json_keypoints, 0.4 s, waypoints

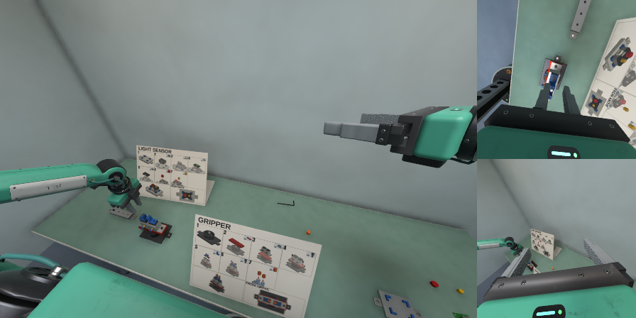R 436 -102 1507, 64 70 -32, 71 -69 -11, 110. L 397 546 1052, 1 2 -100, 99 10 1, 27. Base. Head 15 40. Camera 136 24 1637, 74 20 -64, 26 -96 0
{"right": {"points": [359.8, -187.0, 1544.6, 389.7, -57.5, 1513.6, 482.4, -147.5, 1499.6]}, "left": {"points": [395.9, 544.1, 1171.6, 419.9, 548.3, 1051.9, 373.5, 543.6, 1051.5]}, "base": [0.0, 0.0, 0.000], "head": [0.267, 0.690]}

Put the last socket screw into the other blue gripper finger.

{"right": {"points": [360.3, -186.5, 1544.6, 390.2, -57.0, 1513.6, 482.9, -147.0, 1499.6]}, "left": {"points": [429.1, 533.0, 1181.8, 452.0, 525.0, 1062.0, 409.0, 543.0, 1061.7]}}
